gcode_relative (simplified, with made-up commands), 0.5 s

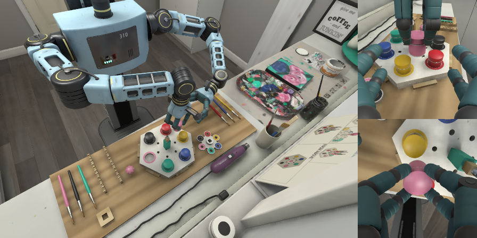R 474 73 126, 0 0 -100, 26 -97 0, 15, tips 19 -15 130, 19 16 131, -19 17 131, -19 -16 131. L 454 149 123, 25 -95 -20, -97 -25 0, 86, tips 19 51 131, 19 -51 131, -19 -51 132, -19 52 131. Base. Camera 789 -194 720, -44 38 -81, 57 82 7

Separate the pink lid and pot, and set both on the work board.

T1 G91 G1 X0.0 Y0.0 Z0.0 A0.0 B0.0 C0.0 S0.2
T1 M100 (thumb) 0.7 1.0 -0.1
T1 M100 (index) 0.0 -0.8 -0.9
T1 M100 (middle) 0.0 -1.6 -0.8
T1 M100 (ring) 0.0 1.0 0.0
T2 G91 G1 X17.0 Y-62.8 Z0.3 A0.0 B0.0 C0.4 S70.0
T2 M100 (thumb) 0.0 -5.1 -0.1
T2 M100 (index) 0.0 2.2 0.5
T2 M100 (middle) 0.0 0.5 0.5
T2 M100 (ring) 0.0 -1.4 0.5
